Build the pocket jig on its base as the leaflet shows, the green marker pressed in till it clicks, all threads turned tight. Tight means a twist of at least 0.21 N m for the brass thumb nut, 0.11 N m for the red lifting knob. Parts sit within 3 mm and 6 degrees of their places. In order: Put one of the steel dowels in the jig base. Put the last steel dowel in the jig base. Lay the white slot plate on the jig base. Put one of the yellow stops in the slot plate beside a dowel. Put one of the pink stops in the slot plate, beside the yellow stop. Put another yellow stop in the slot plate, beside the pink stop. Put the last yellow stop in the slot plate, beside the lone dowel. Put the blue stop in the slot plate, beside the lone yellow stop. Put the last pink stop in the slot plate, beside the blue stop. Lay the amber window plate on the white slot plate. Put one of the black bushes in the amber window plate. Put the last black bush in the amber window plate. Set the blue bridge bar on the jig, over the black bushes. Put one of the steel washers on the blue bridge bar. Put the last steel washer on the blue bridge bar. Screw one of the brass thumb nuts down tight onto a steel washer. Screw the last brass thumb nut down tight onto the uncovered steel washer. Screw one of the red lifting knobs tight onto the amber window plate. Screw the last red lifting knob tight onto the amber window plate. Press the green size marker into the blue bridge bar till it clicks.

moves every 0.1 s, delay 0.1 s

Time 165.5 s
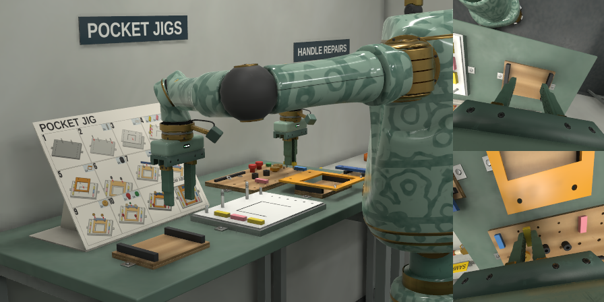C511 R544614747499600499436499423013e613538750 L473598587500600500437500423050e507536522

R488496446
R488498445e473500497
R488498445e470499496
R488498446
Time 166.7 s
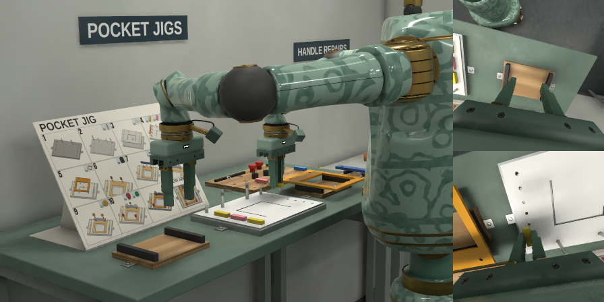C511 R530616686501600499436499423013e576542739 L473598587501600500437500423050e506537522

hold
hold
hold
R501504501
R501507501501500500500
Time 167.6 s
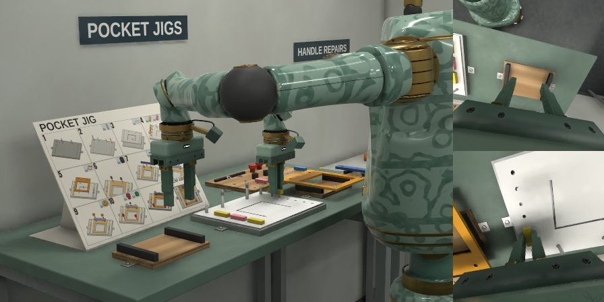C511 R530619685500600499436500423013e575544738 L473598587501600500437500423050e506537522

R501506500
R500505500
R500503500
hold
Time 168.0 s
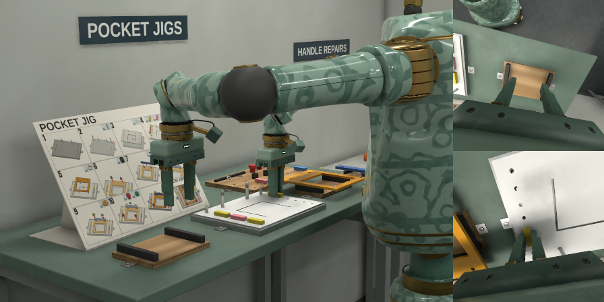C511 R530622685500600499436500423013e575545737 L473598587501600500437500423050e506537522

hold
R501500500500500500512
hold
hold
R501497500
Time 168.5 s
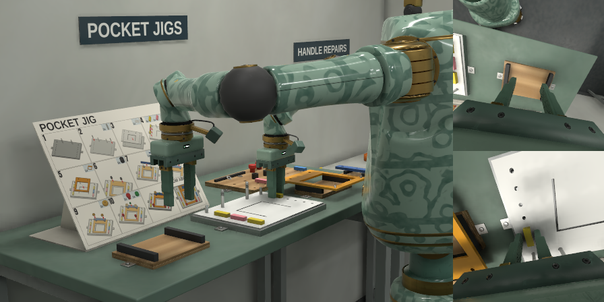C511 R530622686501600499436500423025e575546737 L473598587501600500437500423050e506537522

R502488504
R503480511
R507482526
R512488541
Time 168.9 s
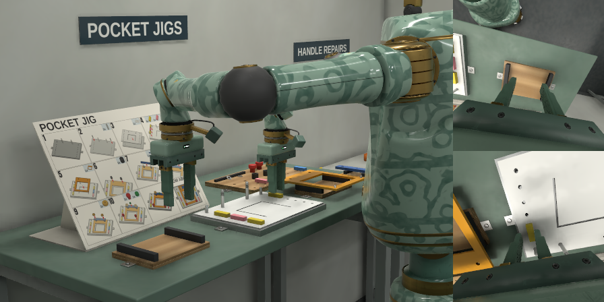C511 R531617688500600499436500423025e577543739 L473598587501600500437500423050e506537522

R515493549
R516495551
R516497551
R516498551
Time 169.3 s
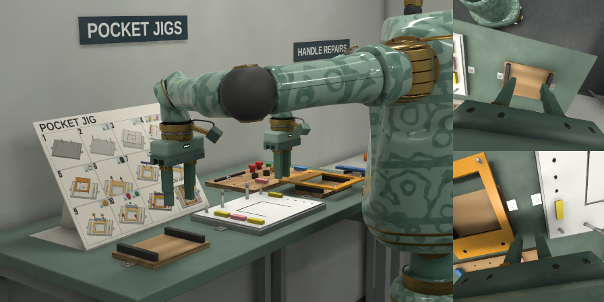C511 R536614707500600499436499423025e593540746 L473598587501600500437500423050e506537522

R516498552
R516498552
R516499552
R515499551
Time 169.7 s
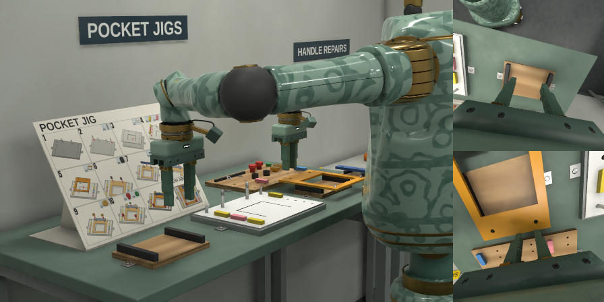C511 R543613730500600499436499423025e609538749 L473598587501600500437500423050e507537522

R515499551
R516500550500501500500
R515502548
R514504544
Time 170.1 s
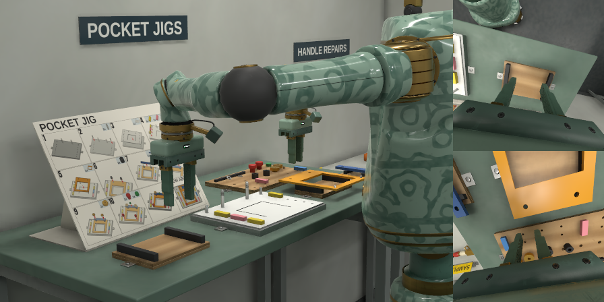C511 R549613752499600499436498423025e618537750 L473598587501600500437500423050e507537522

R510508532
R506512520
R503509509
hold
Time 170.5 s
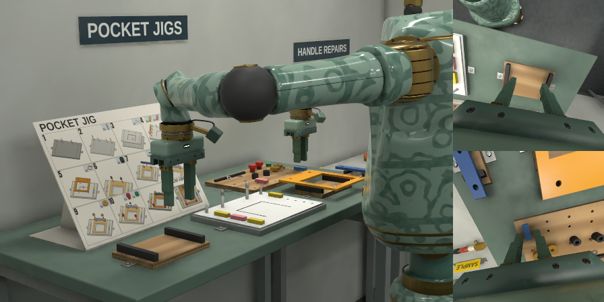C511 R554616766499600499436498424025e620538750 L473598587500600500437500423050e507537522

hold
hold
hold
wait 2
R499500499
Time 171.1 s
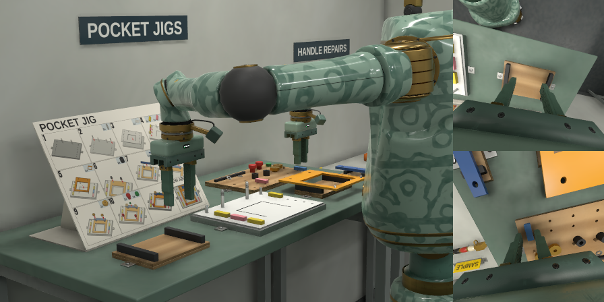C511 R554617767499600499436499424025e620538750 L473598587501600500437500423050e506537522

hold
hold
hold
R501505500
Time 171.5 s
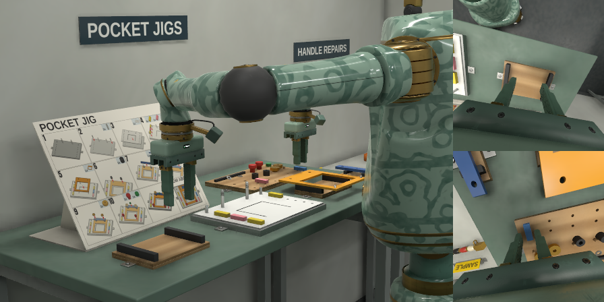C511 R554617767499600499435499424025e619538750 L473598587501600500437500423050e507537522

R501510500
R500511500e496500500
R500509500e496500500
R501505500e498500500
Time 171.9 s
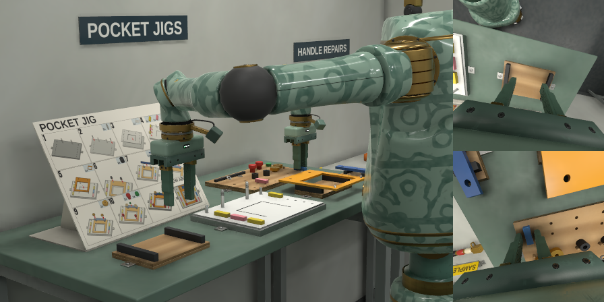C511 R554621767499600499436499424025e618538750 L473598587500600500437500423050e507537522

hold
hold
hold
R500499500500499500484
hold
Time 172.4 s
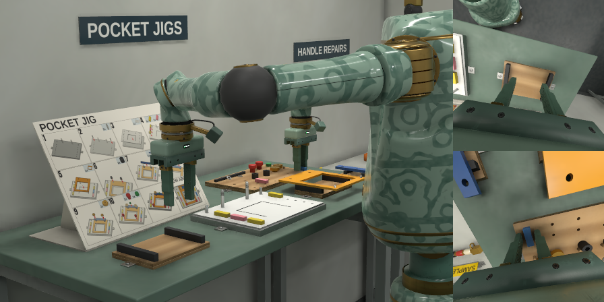C511 R554622767499600499435499424025e618538750 L473598587501600500437500423050e507536522

R500500500500500500500
hold
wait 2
R501493499
R500482497
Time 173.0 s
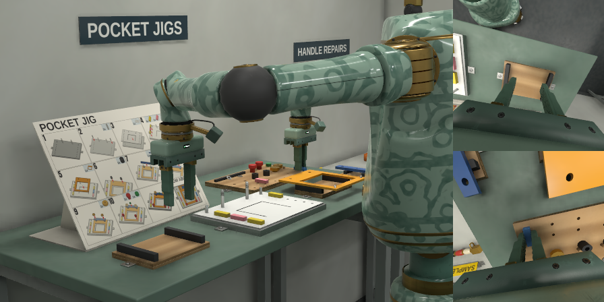C511 R554622767499600499436499423013e618538750 L473598587501600500437500423050e507536522

R498476487
R496477471
R493484458
R492492451
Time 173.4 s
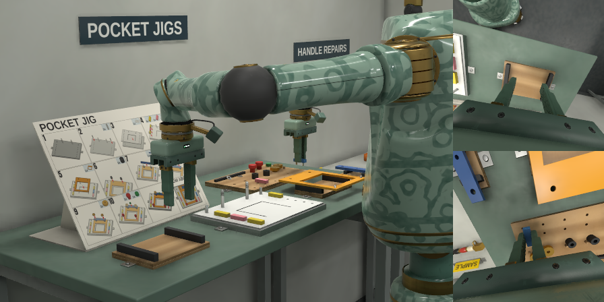C511 R553614761499600499436499423013e621536750 L473598587501600500437500423050e507536522

R491497448
R492499448
R492499448
R492499447e479501500
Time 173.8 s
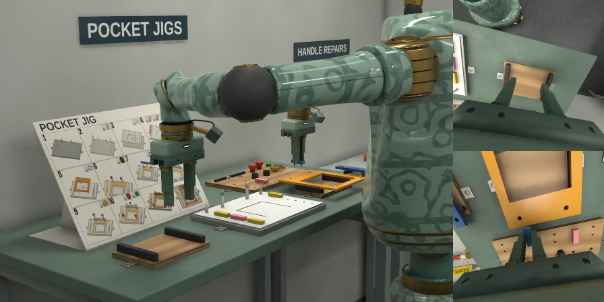C511 R549612739500600499436499423013e618537750 L473598587501600500437500423050e507536522

R492499447e474501499
R491499448e471502498
R491500448
R492500447
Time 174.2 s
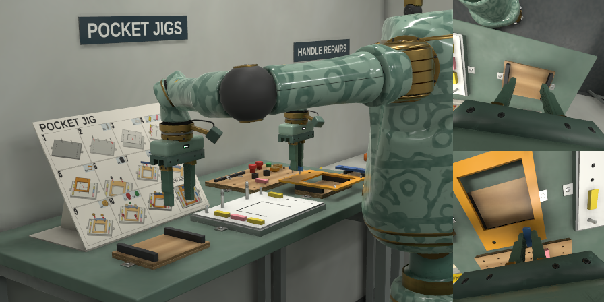C511 R546611716500600499436499423013e607538749 L473598587501600500437500423050e506536522

R493500448
R492501448
R492502450
R493504454
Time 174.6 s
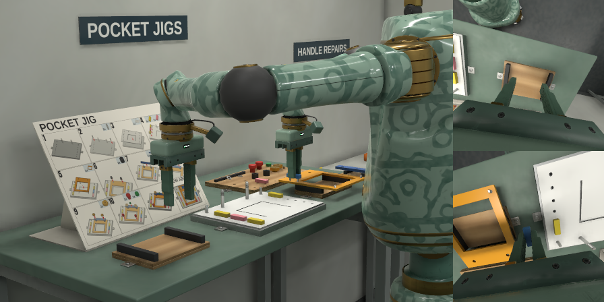C511 R542612694500600499436500423013e589540745 L473598587500600500437500423050e506536522

R495508464
R497511478
R498510489
R500505496
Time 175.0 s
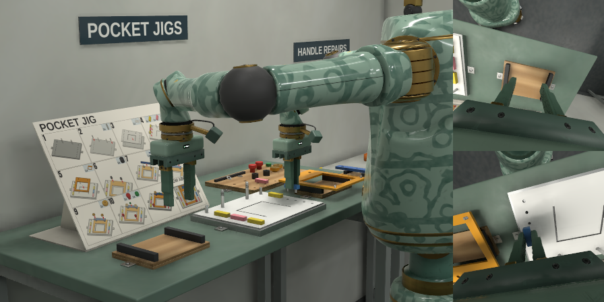C511 R540615678501600499436500423013e576543738 L473598587501600500437500423050e506536522

hold
hold
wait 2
R500499501
hold
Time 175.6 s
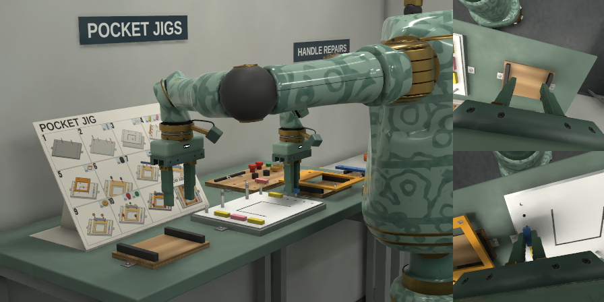C511 R540616677501600499436499423013e575544738 L473598587501600500437500423050e507536522

hold
hold
R501504500
R501507500501499500500
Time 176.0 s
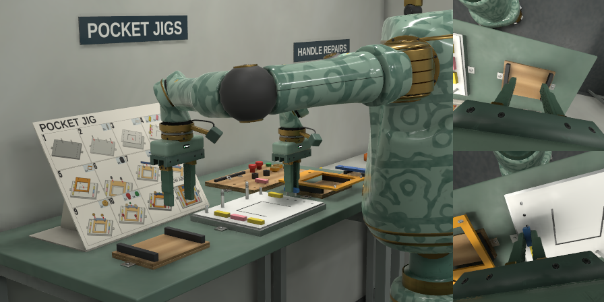C511 R539616678501600499436499423013e575544738 L473598587501600500437500423050e507536522

R500507500
R500505500
R501505500
R501505500
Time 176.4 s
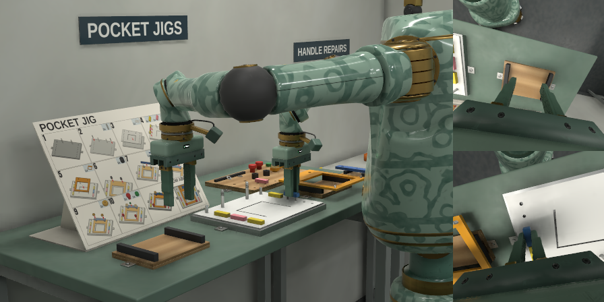C511 R539619678501600500437500423013e575546737 L473598587501600500437500423050e507536522

R500505500
R500505500
R501504500
hold
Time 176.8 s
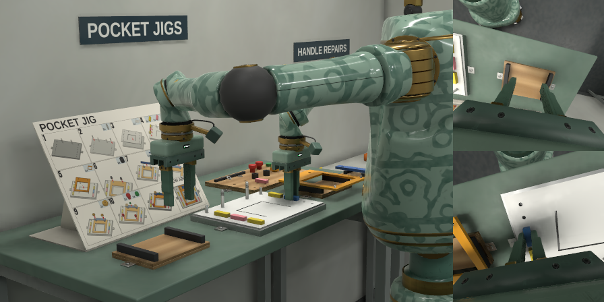C511 R539622678501600500437500423013e575547737 L473598587501600500437500423050e507536522

hold
R501500500500500500512
hold
hold
R500497501
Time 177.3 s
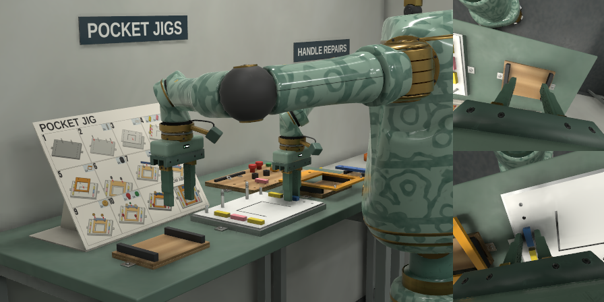C511 R540622678501600499436500423025e575547737 L473598587501600500437500423050e507537522

R499488505
R496479512
R491480527
R486487542
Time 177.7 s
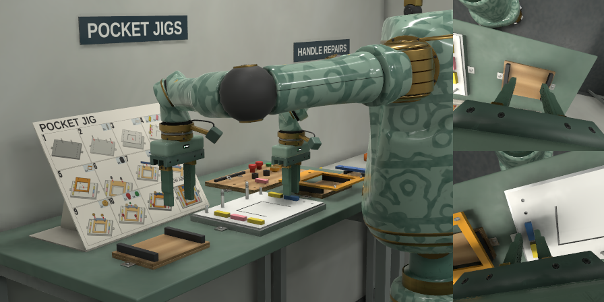C511 R539617680500600500437500423025e576544739 L473598587501600500437500423050e507536522

R484492551500501500500
R483495553
R482497553500500500500
R482499553
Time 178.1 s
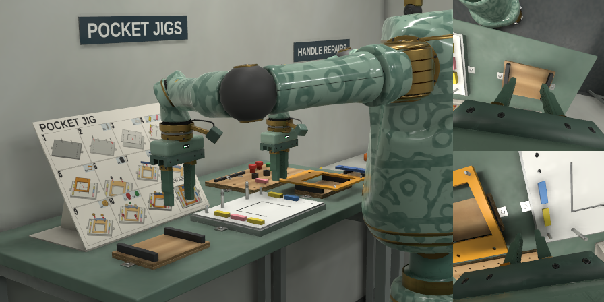C511 R532613700500600499436499423025e586540744 L473598587501600500437500423050e507536522

R484501551
R485503547
R489509535
R493513522
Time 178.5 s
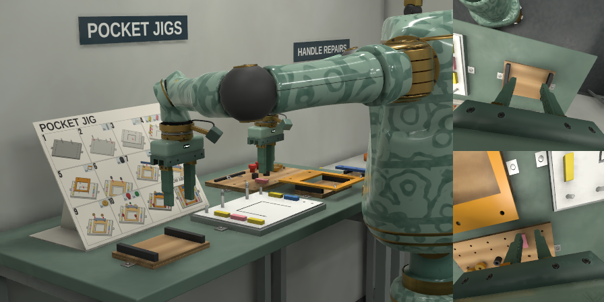C511 R525614722500600498436499423025e590540745 L473598587500600500437500423050e507536522

R497509509
R500503502
R500500500500500500500
hold
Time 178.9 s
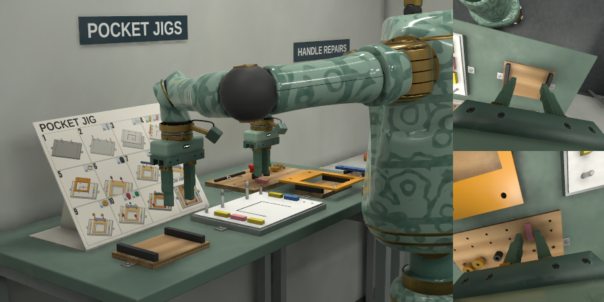C511 R523617728500600499436499423025e590542745 L473598587501600500437500423050e507536522

hold
R501505499
R501510499
R500512500
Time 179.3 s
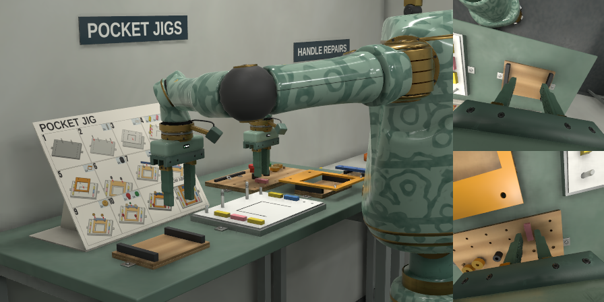C511 R523618728500600499436499423025e589543745 L473598587501600500437500423050e507536522

R500510500
hold
hold
hold
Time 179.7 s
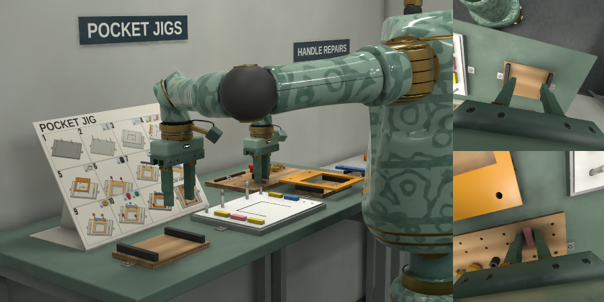C511 R522622728500600499436499423025e589545744 L473598587501600500437500423050e507536522

hold
R500500500500500500484
hold
hold
hold
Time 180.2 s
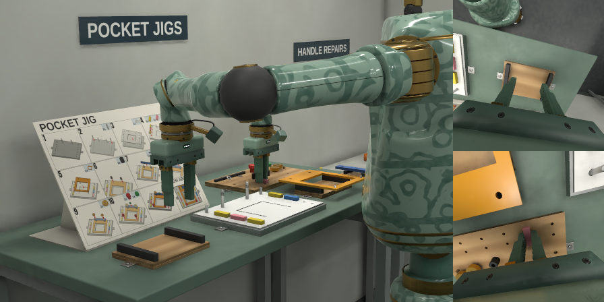C511 R522622728500600499436499423013e589545744 L473598587501600500437500423050e507536522

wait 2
R501498499
R501488499
R503478496
R508476483
R514480469
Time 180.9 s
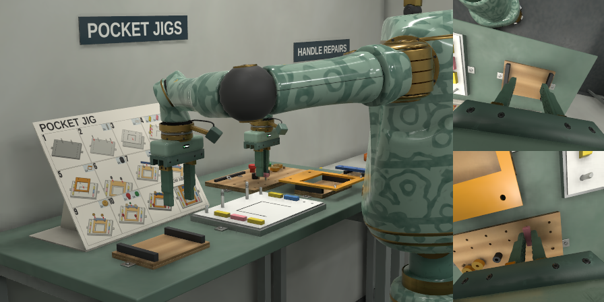C511 R523616727500600499436499423013e590542745 L473598587501600500437500423050e507536522

R518487460
R521494456e498493500
R522498454e495496499
R521498454
